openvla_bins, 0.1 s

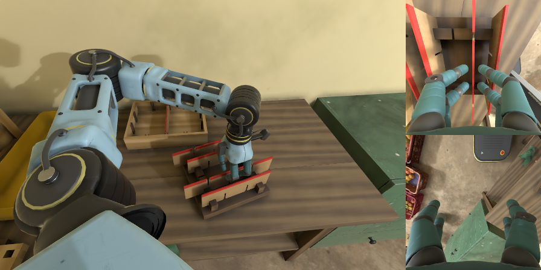R 422 180 162, 0 71 71, -66 -53 53, 112, tips 19 -66 131, 19 66 131, -19 66 131, -19 -66 131. L 82 98 550, 0 71 71, 36 66 -66, 16, tips 19 16 131, 19 -17 131, -19 -16 131, -19 15 131. Head 49 45. Camera 1364, 0 -71 -71

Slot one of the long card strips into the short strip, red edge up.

128 128 128 128 128 128 255 128 128 128 128 128 128 128 128 128 128 128 128 128 129 129 128 128 128 21 128 128 128 128 128 128 128 128 128 128 127 128 128 128
